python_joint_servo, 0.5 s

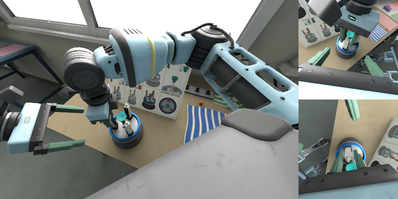R joints 127 12 -91 105 97 -87 18, 419 24 950, 2 5 -100, 96 -27 1, 34. L joints 120 62 -90 126 121 -46 -39, 411 107 989, -1 -78 -62, -100 2 0, 108. Torso joints 381. Base. Head -25 50. Camera 193 -32 1279, 58 -27 -77, -42 -91 0
right.servo_j([2.216, 0.214, -1.581, 1.825, 1.686, -1.510, 0.310])
right.gripper.move(0.034)
left.servo_j([2.090, 1.084, -1.569, 2.196, 2.106, -0.805, -0.688])
left.gripper.move(0.108)
torso.move(0.381)
base.move(0.000, 0.000, 0.000)
head.move(-0.435, 0.874)

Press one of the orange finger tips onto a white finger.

right.servo_j([2.273, 0.217, -1.538, 1.806, 1.753, -1.552, 0.295])
right.gripper.move(0.037)
left.servo_j([2.085, 1.083, -1.567, 2.196, 2.103, -0.805, -0.688])
head.move(-0.433, 0.875)
